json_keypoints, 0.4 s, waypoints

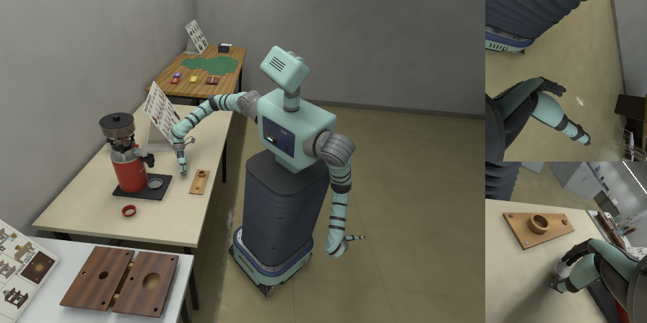R 387 -375 738, 0 0 -100, 45 89 0, 39, tips 13 13 105, 17 65 106, 3 66 105. L -130 396 583, -89 44 7, 31 49 82, 81, tips 13 10 103, 18 -89 104, 3 -90 105. Base. Camera 837 597 1633, -52 -59 -62, -77 63 5
{"right": {"points": [386.7, -375.6, 858.0, 373.3, -401.9, 737.9, 400.2, -348.9, 738.0], "thumb": [12.7, 13.1, 104.7], "index": [17.3, 64.7, 105.7], "middle": [3.2, 65.5, 105.4]}, "left": {"points": [-22.9, 342.2, 574.7, -114.7, 420.3, 623.9, -145.5, 370.9, 541.8], "thumb": [12.7, 10.3, 103.3], "index": [17.8, -89.0, 104.3], "middle": [3.5, -89.5, 105.2]}, "base": [0.0, 0.0, 0.000]}

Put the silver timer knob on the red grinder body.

{"right": {"points": [386.2, -374.9, 858.0, 374.5, -398.6, 738.0, 398.4, -351.4, 738.0], "thumb": [12.7, 17.1, 104.7], "index": [17.3, 59.7, 105.7], "middle": [3.2, 61.5, 105.4]}, "left": {"points": [-22.9, 342.3, 574.6, -114.7, 420.4, 623.8, -145.5, 371.0, 541.8]}}
